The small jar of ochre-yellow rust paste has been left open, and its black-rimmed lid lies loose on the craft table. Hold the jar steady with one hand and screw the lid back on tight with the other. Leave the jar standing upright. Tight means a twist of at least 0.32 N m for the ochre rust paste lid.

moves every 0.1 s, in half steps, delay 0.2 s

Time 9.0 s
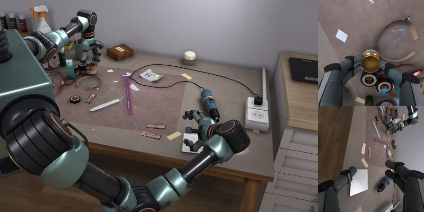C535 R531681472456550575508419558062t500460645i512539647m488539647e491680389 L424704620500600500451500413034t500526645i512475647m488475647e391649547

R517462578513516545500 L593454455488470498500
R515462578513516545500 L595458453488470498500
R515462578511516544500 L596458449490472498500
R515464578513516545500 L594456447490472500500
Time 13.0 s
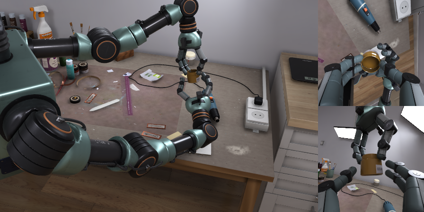C535 R538666526488461591598483506062t500460645i512539647m488539647e489665420 L536658528518597481577474441033t500526645i512476647m488475647e456625507

R497494491
Rt500505500i500495500m500495500
Rt500505500i500495500m500495500
Rt500505500i500495500m500495500
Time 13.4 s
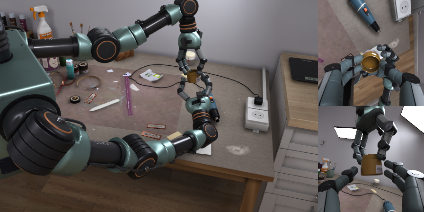C535 R538666525488461591598483506055t500464645i512535647m488535647e488666420 L536658528518597481577474441033t500526645i512476647m488475647e456625507

Rt500505500i500495500m500495500
Rt500505500i500494500m500494500
Rt500505500i500494500m500494500
Rt500505500i500494500m500494500
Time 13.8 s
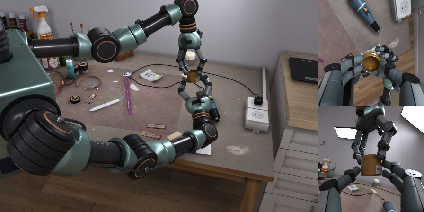C535 R538666525488461591598483506044t500469646i512530647m488530647e488666419 L536658528518597481577474441033t500526645i512476647m488475647e456625507

Rt500504499i500497499m500496499
Rt500514496i500490497m500490497
Rt500523492i500483495m500483495
Rt500525491i500481494m500481494
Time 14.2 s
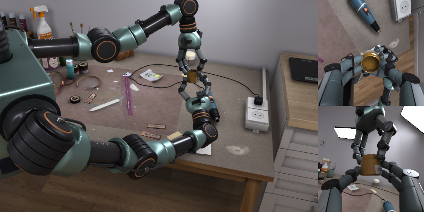C535 R538666525488461591598483506039t500471646i512527647m488528647e488666419 L536658528518597481577474441033t500526645i512476647m488475646e456625507

Rt500525491i500480494m500480494
hold
Lt500495499i500505499m500504499
Lt500499500i500501500m500501500
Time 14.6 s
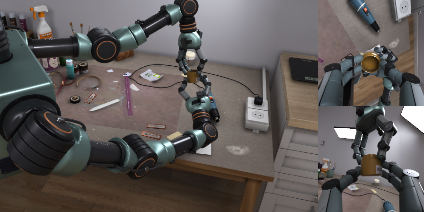C535 R538666525488461591598483506036t500473645i512527646m488527647e488666419 L536658528518596481577474441033t500526645i512476647m488475646e456625507

Lt500501500i500499500m500499500
Lt500502500i500498500m500498500
Lt500503500i500496500m500496500
Lt500505500i500493500m500494500
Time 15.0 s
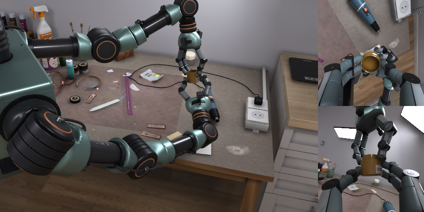C535 R538666525488461591598483506036t500473645i512527647m488526647e488666420 L536658528518596481577474441036t500527645i512474647m488474647e456625507

Lt500507500i500492500m500492500
Lt500506500
hold
Lt500502500
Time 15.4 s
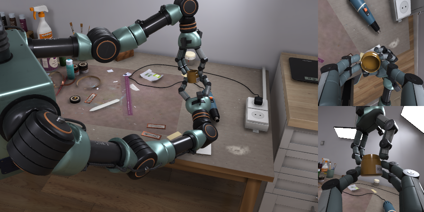C535 R538666525488461591598483506036t500473645i512527647m488526647e488666419 L536658528518597481577474441048t500533645i512468647m488468647e456625507

hold
hold
hold
hold
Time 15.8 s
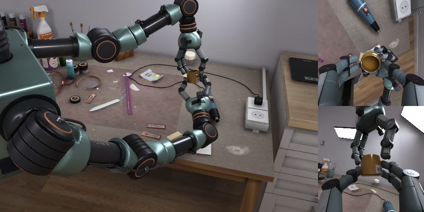C535 R538666525488461591598483506036t500473645i512527647m488526647e488666419 L536658528518597481577474441053t500536645i512466647m488465647e456625507

L494500499
hold
hold
hold
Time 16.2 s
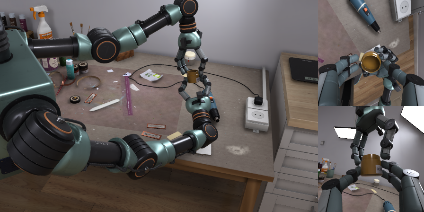C535 R538666525488461591598483506036t500473645i512527647m488526647e488666419 L536658528518597481577474441053t500536645i512466647m488465647e456625507

L491480503t500505500i500494500m500495500
L485464514500500498500
L474468544499500492500t500505500
L461486572498498486500
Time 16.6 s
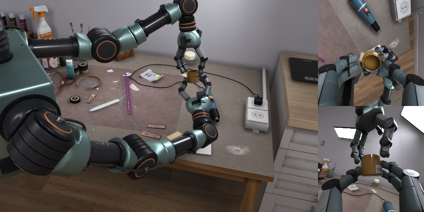C535 R538666525488461591598483506036t500473645i512527647m488526647e488666419 L535656529518596481577474441057t500538645i512463647m488463647e456625507

L450512589499498482500
L443532586499500480500
L432548578501500480500
L426552564503500482500
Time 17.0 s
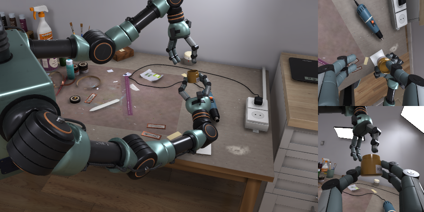C535 R538666525488461591598483506036t500473645i512527647m488526647e488666419 L528655544528594481574466442064t500541645i512460647m488461647e451631515

R496496497504500501500 L419554549504500487500
R496496497506498501500 L412556538506502491500
R496498499506498499500 L406556531507502495500
R496498497506500499500 L403554524507502497500
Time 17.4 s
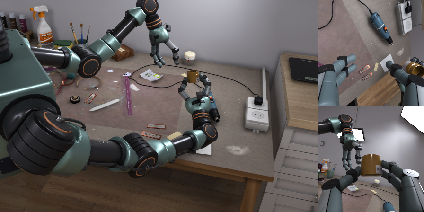C535 R537666525488459591598483506036t500473645i512527647m488526647e489665420 L512666558539590483569459441064t500541645i512460647m488460647e436650524

R497496495 L402550516508504501500
R497494495502500500500 L401546509507504505500
R499494496502500500500 L400542505509504510500
R499496494e530452515 L396542503508504512500
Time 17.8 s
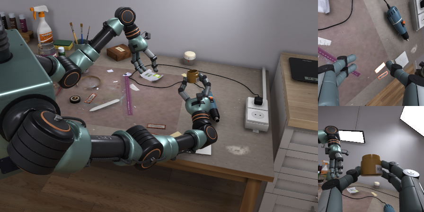C535 R537666526487456589598483506036t500473645i512527647m488526647e492660422 L492678563540591487567461437064t500541645i512460647m488460647e416665529

Re522462512 L396540501507506515500
L397538499507506517500
L399536495509506520500
L397536495508506522500
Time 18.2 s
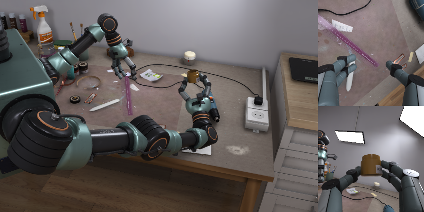C535 R538666525487456589598483506036t500473645i512527647m488526647e496653424 L473686564533594491568470433064t500541645i512460647m488460647e394670532

L396534492508506526500
R497494495 L394534492508506526500
L394532490507506528500
L396532490507506528500
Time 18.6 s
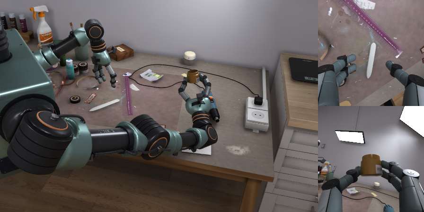C535 R538666525487456589598483506036t500473645i512527647m488526647e496652424 L451694563518598496569485429064t500541645i512460647m488460647e374667534

L408528492506506525500
L424522493504504523500
L444514495503502517500
L461508493502502513500
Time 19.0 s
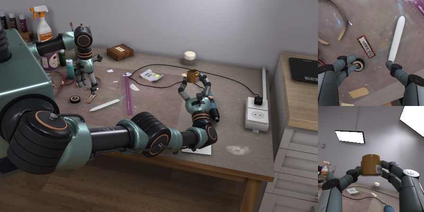C535 R537666525487456589598483506036t500473645i512527647m488526647e497650425 L428702562497600502566503425064t500541645i512460647m488460647e356658537

L477504494501502508500
L487500496
hold
L496498497502500500500
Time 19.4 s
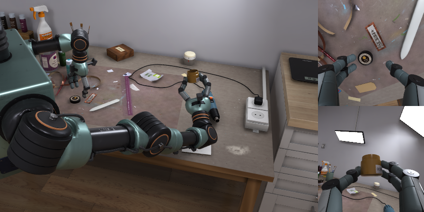C535 R538666525487456589598483506036t500473645i512527647m488526647e497650425 L420704561489599503565510424064t500541645i512460647m488460647e351653537

L500498498
hold
hold
hold
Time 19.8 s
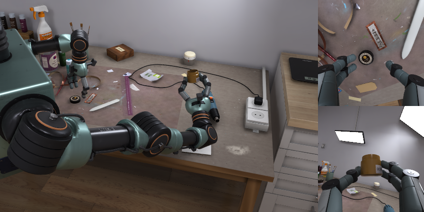C535 R538666525487456589598483506036t500473645i512527647m488526647e497650425 L420704561488599504565510424064t500541645i512460647m488460647e350652537

hold
L498496498
hold
hold
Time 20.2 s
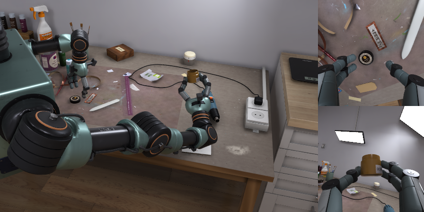C535 R538666525487456589598483506036t500473645i512527647m488526647e497650425 L420704561488599504565510424064t500541645i512460647m488460647e350653537

hold
R497494495e495516495 L498494498
R497486495e495510495 L498486498
R497480495e498494498 L498480498
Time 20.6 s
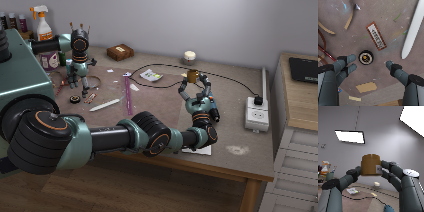C535 R538666525487456589598483506036t500473645i512527647m488526647e497650425 L420704561488599504565510424064t500541645i512460647m488460647e350653537

R497482495e502488500 L498484498
hold
hold
hold
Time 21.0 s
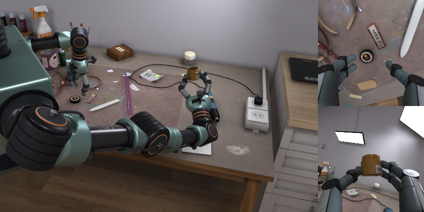C535 R537663525487456589598483506036t500473645i512527647m488526647e496650424 L420702561488599504565510424064t500541645i512460647m488460647e351650537

hold
L492506497498500498500t500498500i500502500m500502500
L486518500499500494500t500497500
L479530503498500489500t500493499i500505499m500505499
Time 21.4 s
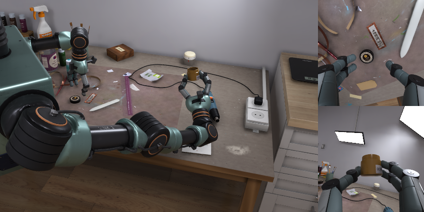C535 R538664526487456589598483506036t500473645i512527647m488526647e496650424 L420702561489599503565510424064t500541645i512460647m488460647e351650537

L477536502496500487500t500498500i500502500m500501500
L477534502496500487500
L484528501498500489500i500499500e500404524
L490526500t500502500e499464506
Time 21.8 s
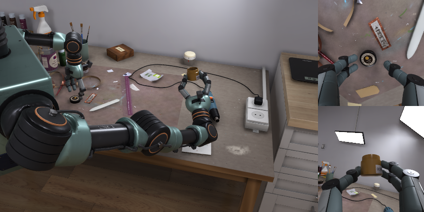C535 R537664526487456589598483506036t500473645i512527647m488526647e497649424 L417708562495600501565505424056t500536645i512463647m488464646e344636540

Re494514497 L494524499499500496500t500501500e493522493
Re491522494 L494514497e490536488
L496504497e494526489
R495496493e494514497 L497500495e497520493
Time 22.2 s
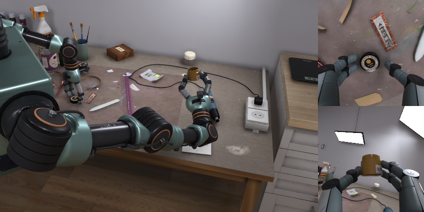C535 R538664525487456589598483506036t500473645i512527647m488526647e498647425 L415715563500600500565500424059t500538645i512462647m488463647e343626543

Re494514497 L499500496e497516493
Re489526492 Le499512496
Re491526492
hold
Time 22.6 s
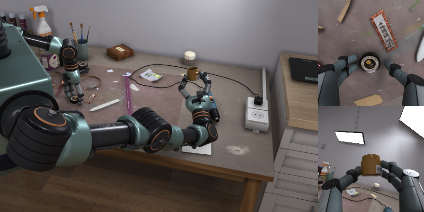C535 R537664525487456589598483506036t500473645i512527647m488526647e498647425 L415716562500600500565500424059t500538645i512462647m488463647e343630542

hold
hold
Lt500496500i500504500m500504500
Lt500495500i500505500m500505500
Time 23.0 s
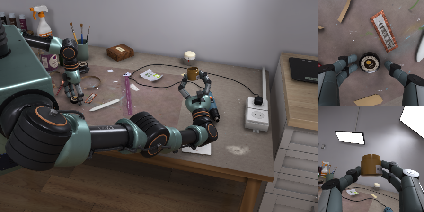C535 R537663525487456589598483506036t500473645i512527647m488526647e496650424 L415716562500600500565500424059t500538645i512462647m488463647e342631541

Li500505500m500505500
Lt500495500i500505500m500505500
Lt500495500i500505500m500505500
Lt500495500i500505500m500505500
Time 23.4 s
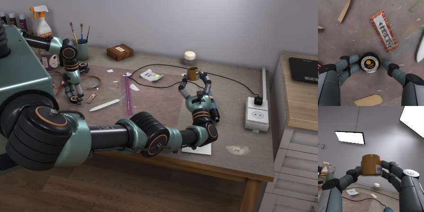C535 R537664525487456589598483506036t500473645i512527647m488526647e496650424 L415716562500600500565500424050t500534645i512467647m488467647e342631541

Lt500495500i500505500m500505500
Lt500500501i500505500m500505500
Lt500497499i500502499m500502499
Lt500491498i500505499m500505499
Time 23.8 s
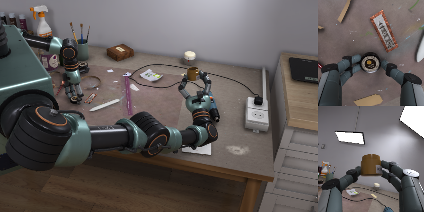C535 R537664525487456589598483506036t500473645i512527647m488526647e496650424 L415716562500600500565500424042t500530646i512471647m488471647e342631541

Lt500485496i500508498m500508498
Lt500485496i500510498m500510498
L498494498t500485496i500512498m500512498
L507482497500500498500i500512497m500512497
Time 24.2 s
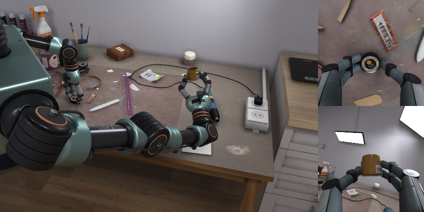C535 R537664525487456589598483506036t500473645i512527647m488526647e496650424 L415716562500600500565500424040t500529645i512472646m488472646e342631541

L519466495501498496500
L547456498500496488500
L573450500497496481500
L589450501496494477500
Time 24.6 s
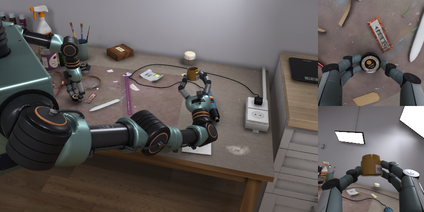C535 R537664525487456589598483506036t500473645i512527647m488526647e497649424 L418712562502600500566499425039t500528645i512472646m488473646e343629542

L595450500494494477500
L599450501496494477500
L599450501495496479500
L597452500495496481500
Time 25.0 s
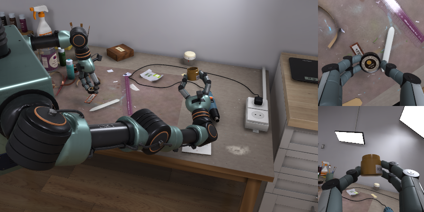C535 R537664525487456589598483506036t500473645i512527647m488526647e497648425 L437702563518598496568485428039t500528645i512472646m488473646e350648538

L597452500495494483500
L598450498494494485500
L600448499494496487500
L598450496494496489500
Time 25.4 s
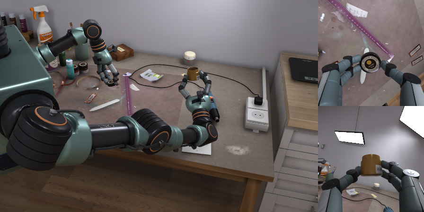C535 R538664525487456589598483506036t500473645i512527647m488526647e497648425 L459692563531595493567473431039t500528645i512472646m488473646e370664535

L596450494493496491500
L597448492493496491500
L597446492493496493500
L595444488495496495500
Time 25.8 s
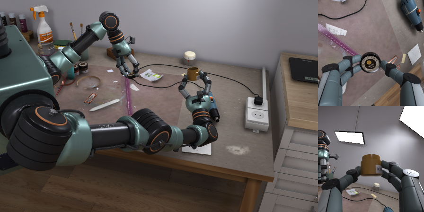C535 R538664525487456589598483506036t500473645i512527647m488526647e497648425 L477683563538592489567465434039t500528645i512472646m488473646e396667532

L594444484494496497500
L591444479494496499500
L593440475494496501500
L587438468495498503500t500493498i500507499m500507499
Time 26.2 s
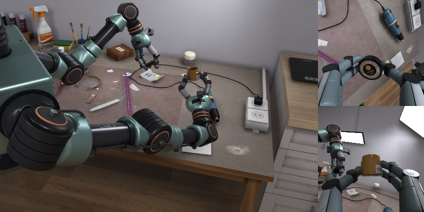C535 R538664526487456589598483506036t500473645i512527647m488526647e497648425 L500670560541590485567459439025t500520643i512478645m488479645e419660528

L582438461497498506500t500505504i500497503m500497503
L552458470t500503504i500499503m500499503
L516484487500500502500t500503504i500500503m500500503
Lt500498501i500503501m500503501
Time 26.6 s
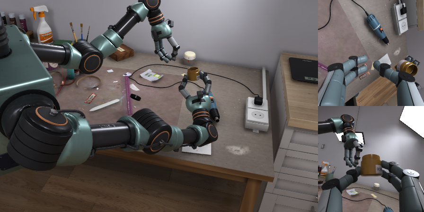C535 R538664526487456589598483506036t500473645i512527647m488526647e497648425 L517659555539590482569458441012t500513642i512484644m488485644e438645523

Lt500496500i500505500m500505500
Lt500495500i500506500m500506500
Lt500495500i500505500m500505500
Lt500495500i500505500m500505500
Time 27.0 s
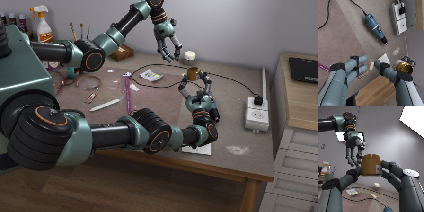C535 R538664526487456589598483506036t500473645i512527647m488526647e497648425 L519658554538591482570459441012t500514645i512485647m488486647e441643522

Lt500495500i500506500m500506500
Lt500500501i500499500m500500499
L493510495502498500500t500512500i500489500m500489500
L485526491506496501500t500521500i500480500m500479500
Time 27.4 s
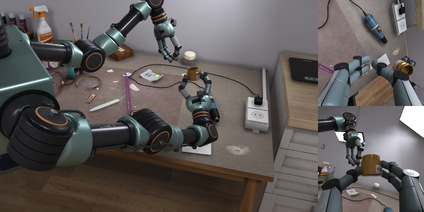C535 R538664525487456589598483506036t500473645i512527647m488526647e497648425 L519658554538591482570459441000t500509645i512491647m488492647e440643522

L474550485510494504500t500527500i500475500m500474501
L463570479515492505500t500522500i500478500m500478500
L452584473517488507500
L442588470517488507500
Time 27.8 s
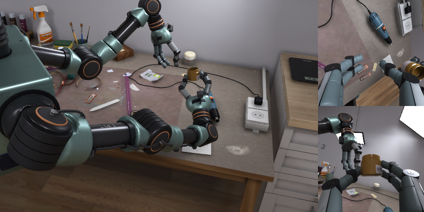C535 R538664525487456589598483506036t500473645i512527647m488526647e497648425 L515665552537592488572463442043t500531646i512471647m488471647e438650520

L438584469517488509500
L433584464516488511500
L433580464516488513500
L431578464516488515500
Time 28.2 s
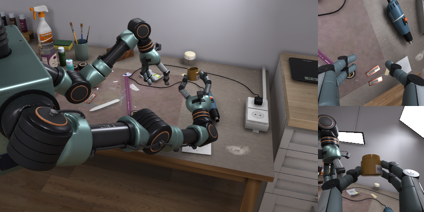C535 R538664525487456589598483506036t500473645i512527647m488526647e497648425 L504684547533594503579474444062t500540646i512461647m488461647e428669510

L437566467512488512500
L444556470510490510500
L457542478509492510500
L470528485
